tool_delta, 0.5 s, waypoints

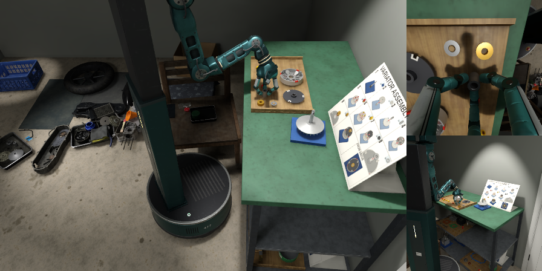R 238 922 1161, 0 100 0, -81 0 59, 25, tips 0 -21 152, 17 10 151, -18 10 152. Base. Camera 964, -4 72 69, 100 6 0

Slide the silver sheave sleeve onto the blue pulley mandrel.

R500500500500500500480t500509497i489493495m512493495 B500500500
